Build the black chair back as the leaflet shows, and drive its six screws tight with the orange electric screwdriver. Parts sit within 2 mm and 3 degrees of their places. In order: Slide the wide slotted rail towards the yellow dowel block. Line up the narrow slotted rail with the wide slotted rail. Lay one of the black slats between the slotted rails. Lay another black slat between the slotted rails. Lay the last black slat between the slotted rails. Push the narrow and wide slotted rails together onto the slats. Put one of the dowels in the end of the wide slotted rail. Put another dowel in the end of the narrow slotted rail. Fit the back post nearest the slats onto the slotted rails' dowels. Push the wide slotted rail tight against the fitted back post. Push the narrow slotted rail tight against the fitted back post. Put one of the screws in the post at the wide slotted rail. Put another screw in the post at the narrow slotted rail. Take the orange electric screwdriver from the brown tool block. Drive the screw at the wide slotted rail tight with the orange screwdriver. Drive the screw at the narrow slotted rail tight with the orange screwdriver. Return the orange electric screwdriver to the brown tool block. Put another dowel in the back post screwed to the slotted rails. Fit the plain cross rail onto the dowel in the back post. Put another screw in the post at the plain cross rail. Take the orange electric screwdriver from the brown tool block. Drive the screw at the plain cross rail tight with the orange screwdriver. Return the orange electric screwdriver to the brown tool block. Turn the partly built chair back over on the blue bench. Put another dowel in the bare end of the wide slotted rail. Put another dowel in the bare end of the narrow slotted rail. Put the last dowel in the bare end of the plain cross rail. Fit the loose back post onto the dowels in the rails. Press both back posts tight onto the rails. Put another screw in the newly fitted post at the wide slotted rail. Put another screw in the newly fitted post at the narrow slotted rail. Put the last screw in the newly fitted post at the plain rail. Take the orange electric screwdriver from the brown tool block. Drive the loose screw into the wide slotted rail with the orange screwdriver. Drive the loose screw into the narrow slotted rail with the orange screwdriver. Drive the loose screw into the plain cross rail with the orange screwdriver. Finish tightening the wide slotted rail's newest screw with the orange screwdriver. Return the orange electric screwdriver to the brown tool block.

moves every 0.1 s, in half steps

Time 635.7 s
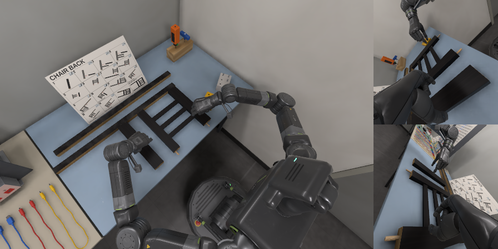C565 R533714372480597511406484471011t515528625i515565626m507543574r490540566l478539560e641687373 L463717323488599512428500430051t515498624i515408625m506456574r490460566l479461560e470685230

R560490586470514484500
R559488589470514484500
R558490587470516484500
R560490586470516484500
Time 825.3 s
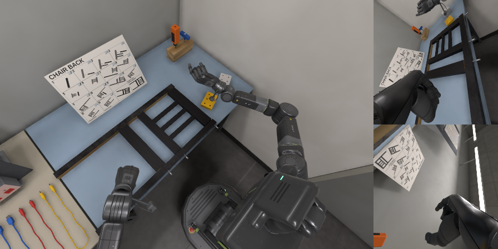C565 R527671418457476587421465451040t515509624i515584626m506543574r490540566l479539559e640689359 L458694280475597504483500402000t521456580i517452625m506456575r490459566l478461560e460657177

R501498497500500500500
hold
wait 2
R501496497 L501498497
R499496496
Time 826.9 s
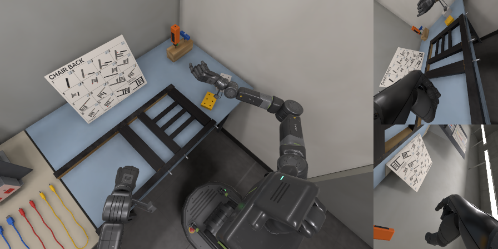C565 R529672421456486588414478453040t515509624i515584626m506543574r490540566l479539559e644682359 L458694280475597504483500402000t521456580i517452625m506456575r490459566l478461560e460657177

R540502510496494457500
R545496499495488459500e539450491
R549490487495482465500e540460486
R544488476496478474500e537466485
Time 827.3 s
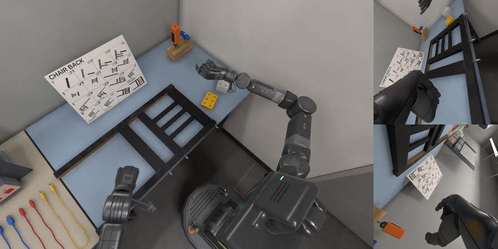C565 R538673422447503585415502447040t515509624i515584626m506543574r490540566l479539559e652672358 L458694280475597504483500402000t521456580i517452625m506456575r490459566l478461560e460657177

R538484472497478482500e533472485
R530484473497480488500e523480489
R520486481500486494500
R509492490
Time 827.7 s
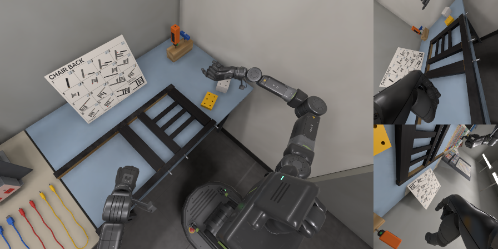C565 R544671416437510577424509436040t515509624i515584626m506543574r490540566l479539559e658667355 L458694280475597504483500402000t521456580i517452625m506456575r490459566l478461560e460657177

hold
hold
R502498499
hold
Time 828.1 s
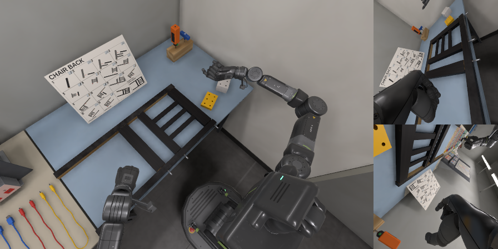C565 R544671416436510576424509436040t515509624i515584626m506543574r490540566l479539559e658667355 L458694280475597504483500402000t521456580i517452625m506456575r490459566l478461560e460657177

B504499500
B513497500
B525495500
B537493501
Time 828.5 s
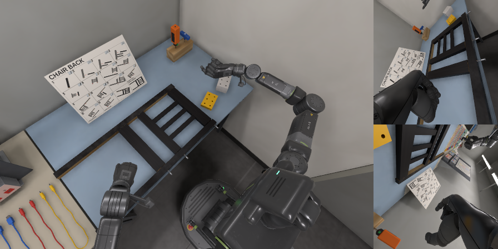C565 R541670422436509577424509436040t515509624i515584626m506543574r490540566l479539559e655667359 L455693285474597505483500402000t521456580i517452625m506456575r490459566l478461560e457657181

B547491501
B554490500
B558489500
B559489501
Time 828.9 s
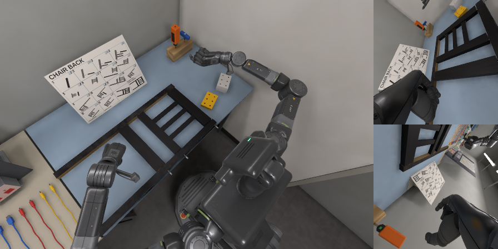C565 R526671442436510576424509435040t515509624i515584626m506543574r490540566l479539559e642667378 L441694305475597504483500401000t521456580i517452625m506456575r490459566l478461560e444657200

B559488501
B555489500
B549490500
B542492500
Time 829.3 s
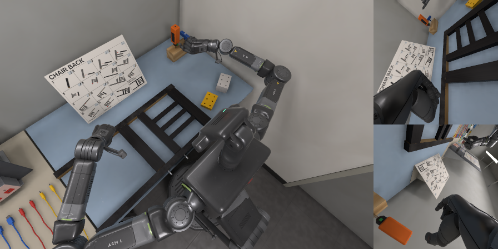C565 R513671462436510576424509435040t515509624i515584626m506543574r490540566l479539559e628667398 L427694325475597504483500401000t521456580i517452625m506456575r490459566l478461560e431657220

B531494500
B519497500
hold
hold
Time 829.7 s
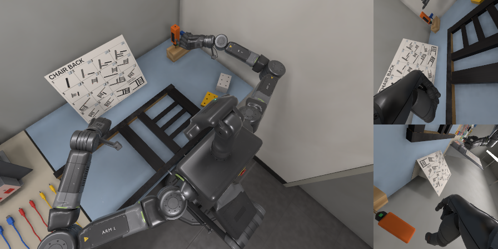C565 R509671467436510576424509435040t515509624i515584626m506543574r490540566l479539559e623667405 L423694330475597504483500401000t521456580i517452625m506456575r490459566l478461560e425657227

hold
hold
hold
hold
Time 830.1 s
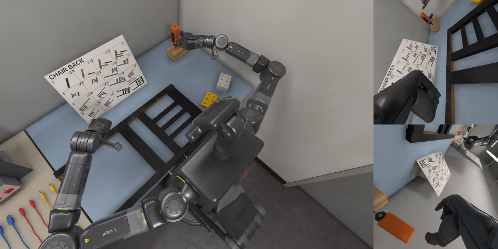C565 R509671467436510576424509435040t515509624i515584626m506543574r490540566l479539559e623667405 L424694330475597504483500401000t521456580i517452625m506456575r490459566l478461560e425657227

hold
hold
R502498499
R501512513500504500500
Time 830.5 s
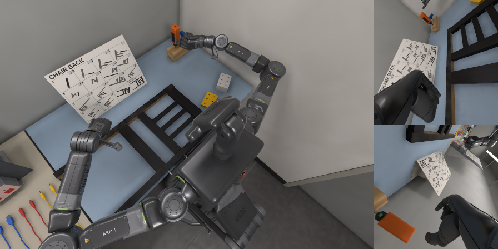C565 R509671467436510576424509435040t515509624i515584626m506543574r490540566l479539559e623667405 L424694330475597504483500401000t521456580i517452625m506456575r490459566l478461560e425657227

R498530527500510500500
R498546539500514500500
R500552548500518500500
R501542540500514500500
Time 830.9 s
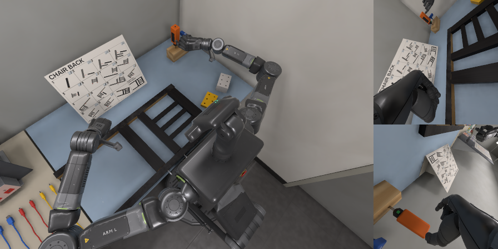C565 R509681476445510583418509444040t515509624i515584626m506543574r490540566l479539559e620670407 L424694330475597504483500401000t521456580i517452625m506456575r490459566l478461560e425657227

R500526526500510500500
R501510513
L501498497
R501498497
hold
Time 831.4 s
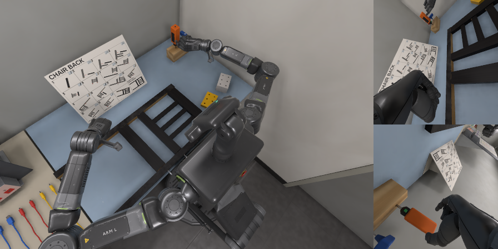C565 R509684479447510584416509446040t515509624i515584626m506543574r490540566l479539559e618672408 L424694330475597504483500401000t521456580i517452625m506456575r490459566l478461560e425657227

hold
Rt500498500i501503500m500500504r500500501
Rt500491501i502510501m499502521r500498512l501498506
Rt500484500i505514500m498522542r498512540l501500526
Rt500482498i505517498m498555545r496546554l497523546
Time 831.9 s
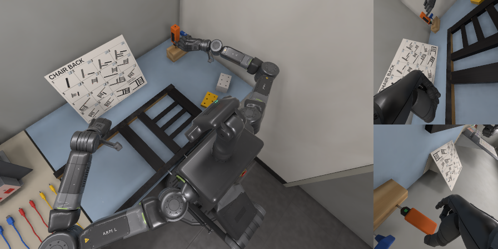C565 R509684479447510584416509446054t515501625i517594626m505546596r490538581l480537568e618672408 L424694330475597504483500401000t521456580i517452625m506456575r490459566l478461560e425657227

Rt500487498i504512498m499554529r496564542l491557540
Rm500541509r499555516l492563517
Rm500519500r501524500l497540498
Rr501510498l500517493
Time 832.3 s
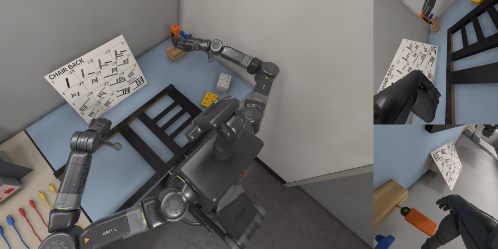C565 R509684479447510584416509446096t515488623i521606624m504601626r487601623l472594607e618672408 L424694330475597504483500401000t521456580i517452625m506456575r490459566l478461560e425657227

R500498500t500502501i500494501m500496500r500500499l501494503
R490506513t500508501i500489501m500488500r500494499
R480514525t500511501i500486501r500489500l500495503
R473520534t500514501i500488500m500489500r500488500l500497501
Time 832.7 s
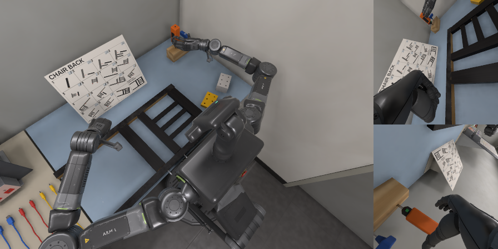C565 R507686482447510584416509446087t515493624i521595625m504596625r488597621l472593608e615673409 L424694330475597504483500401000t521456580i517452625m506456575r490459566l478461560e425657227

R474518538i500495500m500490500r500488500l500495501
R475516536i500496500m500495500r500495500l500495502
R476514537t500503498i500496500m500496500r500496500
R476514537t501500500m500498500
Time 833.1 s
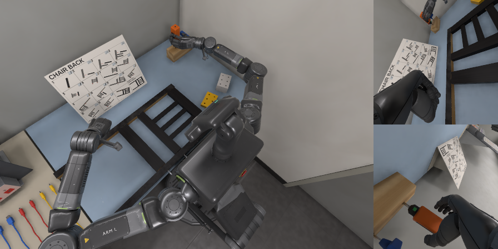C565 R502690490447510584416509446068t515504625i521587625m504587625r488588622l473587610e605678412 L424694330475597504483500401000t521456580i517452625m506456575r490459566l478461560e425657227

R476516537t501517500i500488500m500492499
R475516536t500503500i500499500m500499500
R475514536t500514499i500494500m500496500
R478512532t499494499i500505500m500503500l500502499
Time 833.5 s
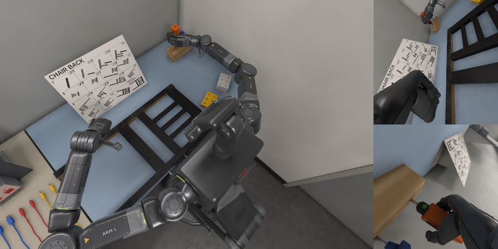C565 R496694499447511584416509446054t515513625i521581626m504583625r488586622l472588610e593682414 L424694330475597504483500401000t521456580i517452625m506456575r490459566l478461560e425657227

R482510526i500504500
R491506514
R498500505t500497500
Rl499502499
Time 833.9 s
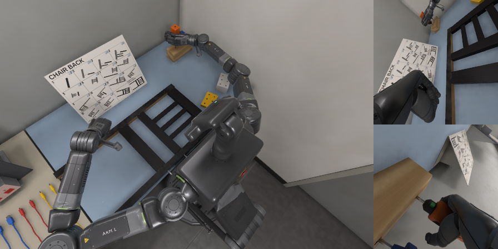C565 R494696503447510584416509446062t514508624i521585626m504585625r488586622l473587610e587683415 L424694330475597504483500401000t521456580i517452625m506456575r490459566l478461560e425657227

Rt501504500i500498500m500497500r500497500l499501499
Rt501506500i500496500m500495500r500495500l499500499
Ri500496500r500495500l499500499
Rt500505500i500495500m500495500r500495500l499502499
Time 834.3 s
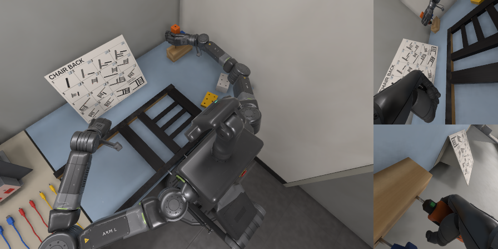C565 R494696503447510584416509446052t515514624i521581626m504581625r488581622l473583611e587683415 L424694330475597504483500401000t521456580i517452625m506456575r490459566l478461560e425657227

Rt500504500i500495500m500495500r500495500l499503498
Rt500504500i500495500m500495500r500495500
Rt500504500i500495500m500495500r500495500l499508498
Rt500504500i500495500m500495500r500495500
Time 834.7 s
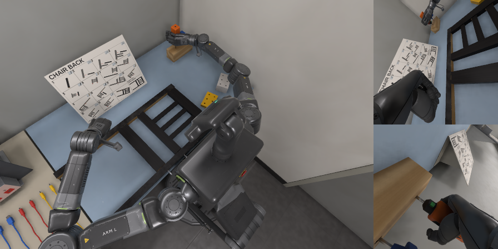C565 R494696503447510584416509446042t515518624i521575626m504574625r488575622l473586610e587683415 L424694330475597504483500401000t521456580i517452625m506456575r490459566l478461560e425657227

Ri500494500m500495500r500495500
Rt500503500i500494500m500496500r500495500
Rt500503500i500494500m500495500r500495500
Rt500503500i500494500m500496500r500495500
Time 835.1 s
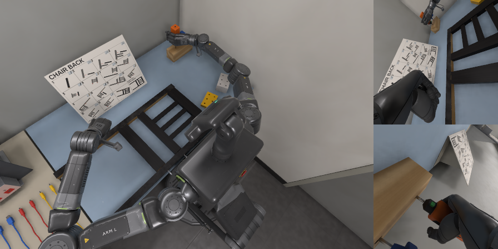C565 R494696503447510584416509446031t515522624i521568626m504569625r488569622l472590609e587683415 L424694330475597504483500401000t521456580i517452625m506456575r490459566l478461560e425657227

Rt500503500i500494500m500496500r500495500
Rt500503500i500494500m500496500r500495500
Rt499503500i500494500m500496500r500495500
Rt499499500i500500499m500495500r500495500
